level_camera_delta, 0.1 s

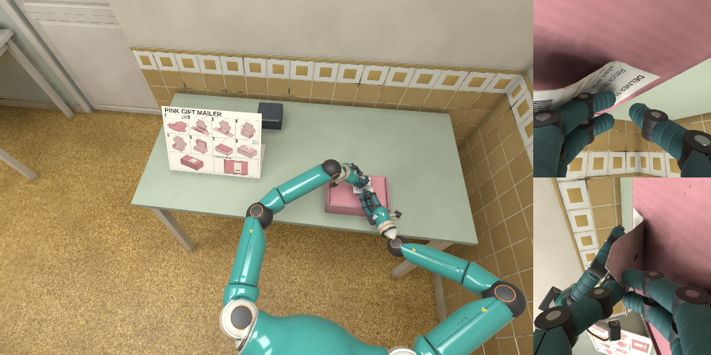R 349 1053 539, -27 19 95, -2 98 -20, 0, tips 0 -6 145, 12 7 146, -12 7 146. L 353 1069 629, 67 69 28, -36 -3 93, 12, tips 0 15 146, 12 -14 146, -12 -14 147. Base. Camera 1174, -3 86 51, 100 3 0

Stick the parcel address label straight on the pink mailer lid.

R500499501500500500500t500510495i500492497m500494497 L500501500500500500500i500500500m500500500 B500500500
